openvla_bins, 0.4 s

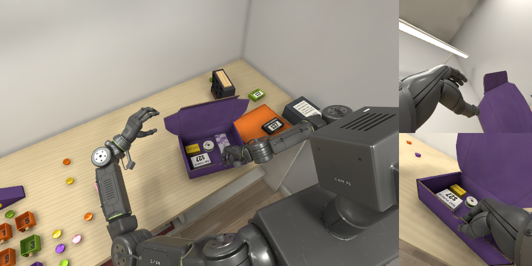R 105 123 933, -24 71 67, -50 -68 54, 0, tips 15 33 104, 18 43 106, 7 42 104, -10 37 102, -23 40 92. L -156 -39 802, 71 -28 65, -17 82 55, 59, tips 13 -3 105, 17 -75 106, 3 -75 106, -10 -75 102, -23 -78 91. Base. Camera 865, -2 -62 -79

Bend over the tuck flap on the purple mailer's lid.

128 128 128 128 128 128 0 128 128 128 128 128 128 128 128 128 128 128 128 128 128 128 153 116 136 129 132 134 178 128 125 128 128 129 128 128 129 127 128 128 128 128 129 128 128 128 128
